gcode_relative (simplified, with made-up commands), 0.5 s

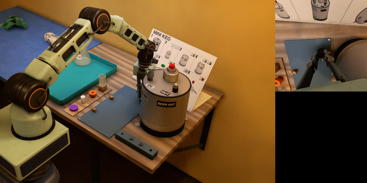R 646 -38 829, 0 0 -100, 20 -98 1, 23. Base. Camera -428 -765 1813, 65 46 -60, 60 -79 5

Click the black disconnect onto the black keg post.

G91 G1 X0.1 Y0.1 Z41.0 A0.0 B0.0 C0.0 S9.4
